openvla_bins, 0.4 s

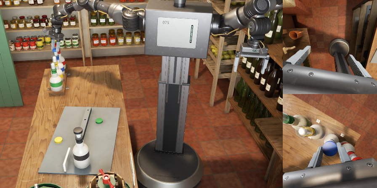R -606 -318 2181, -16 91 38, -77 -36 53, 41. L 488 -110 1405, -1 83 55, -99 -9 12, 110. Base. Camera 1187, 1 -83 -55

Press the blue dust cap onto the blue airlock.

128 133 132 128 128 128 68 128 128 128 128 128 128 255 128 128 128
